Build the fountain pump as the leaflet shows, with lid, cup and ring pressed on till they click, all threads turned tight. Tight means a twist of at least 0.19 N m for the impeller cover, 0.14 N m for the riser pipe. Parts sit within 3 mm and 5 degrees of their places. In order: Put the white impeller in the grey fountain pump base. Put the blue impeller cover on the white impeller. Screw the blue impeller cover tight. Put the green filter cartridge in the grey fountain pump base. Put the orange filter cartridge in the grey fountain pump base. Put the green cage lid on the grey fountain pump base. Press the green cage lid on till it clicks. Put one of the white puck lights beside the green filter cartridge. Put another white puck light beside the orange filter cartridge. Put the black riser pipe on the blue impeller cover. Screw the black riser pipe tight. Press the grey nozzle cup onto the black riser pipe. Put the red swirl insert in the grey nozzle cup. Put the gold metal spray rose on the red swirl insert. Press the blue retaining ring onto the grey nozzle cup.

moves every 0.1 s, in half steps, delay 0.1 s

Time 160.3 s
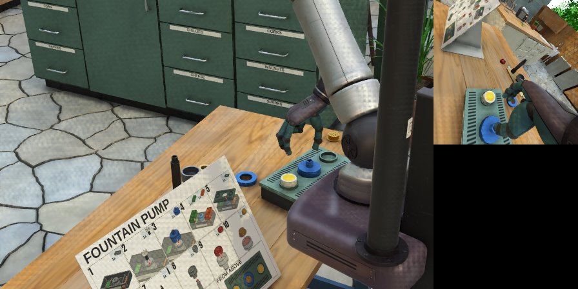C530 R547715622499600499401499484057t515511624i524582626m506583625r490540566l479539560e541596583

R598506596501522498500e547548561
R596514595501522498500e552556560
R596520595502522499500e556560559
R595528593502520499500e561568558
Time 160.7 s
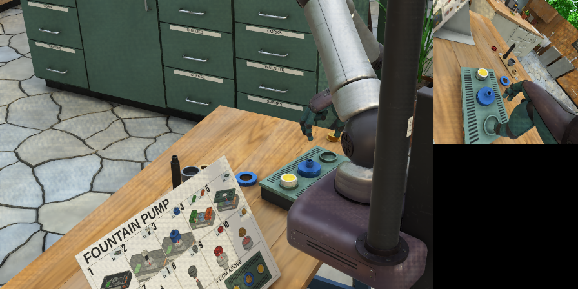C530 R563716639499600499400499497057t515511624i524582626m506583625r490540566l479539560e549604593

R593536592502520501500e563574557
R586548586502520501500e564580553
R578558578502520499500
R561562558502516499500
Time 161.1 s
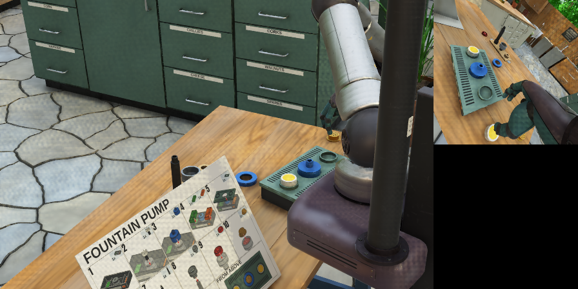C530 R578723655499600499400499508057t515511624i524582626m506583625r490540566l479539560e559617603

R539556538
R520540518
R507522506
hold
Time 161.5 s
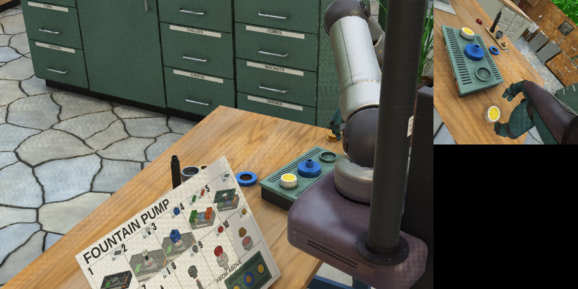C530 R585732662500600500401500514057t515511624i524582626m506583625r490540566l479539560e567627609

R501500498500502500500
hold
hold
hold
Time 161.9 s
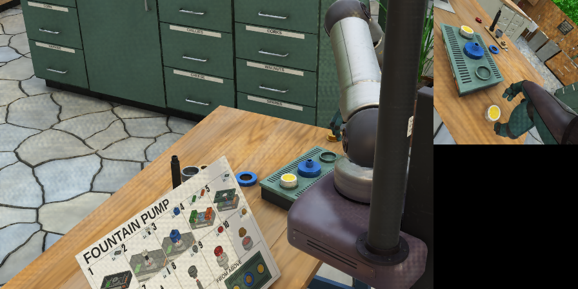C530 R585732662500600500401500515057t515511624i524582626m506583625r490540566l479539560e567628609

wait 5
R499498496
hold
hold
hold
R499514498
R499530496
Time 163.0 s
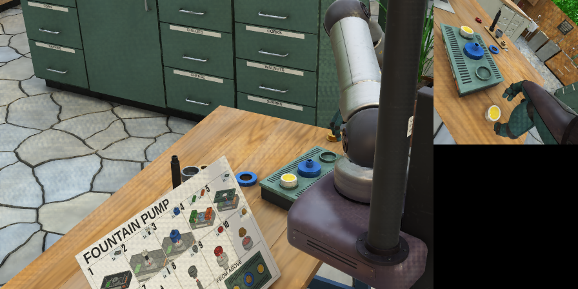C530 R585732662500600500401500515057t515511624i524582626m506583625r490540566l479539560e567628609

R499550496
R501558496e505542512
R501552496e503540511
R501540496
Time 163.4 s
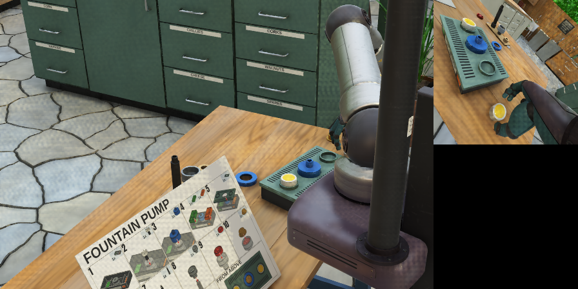C530 R585741662500600499401500515057t515511624i524582626m506583625r490540566l479539560e568633610

R501522496
hold
hold
hold
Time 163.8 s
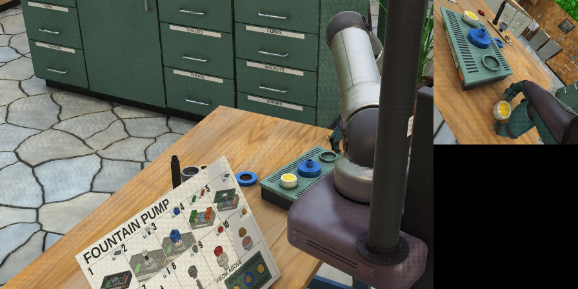C530 R585745662500600500401500515057t515511624i524582626m506583625r490540566l479539560e569637611

hold
Rt500505500i500496499m500495500
hold
Rt500505500i500495500m500495500
Rt500504500i500495500m500495500
Rt500504500i500495500m500495500
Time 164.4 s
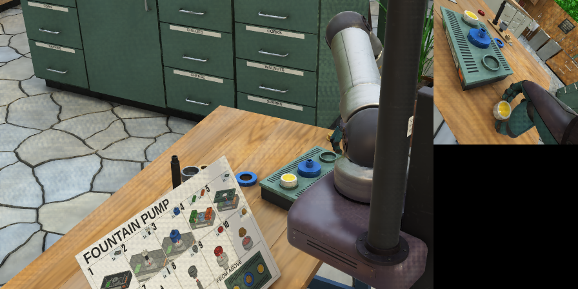C530 R585745662500600500401500515048t515515624i524578625m506578625r490540566l479539560e569637611

Rt500504500i500495500m500495500
Rt500504500i500495500m500495500
Rt500504500i500495500m500495500
Rt500504500i500495500m500495500
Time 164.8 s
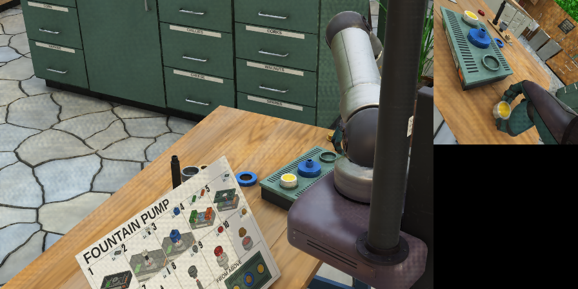C530 R585745662500600500401500515037t515520624i524572625m506572625r490540566l479539560e569637611

Rt500501500i500499500m500499500
Rt501514497i499495499m500494498r500501499l500500498
Rt502527492i499489497m499488495r500500497l501500497
Rt503536487i498483495m499483493
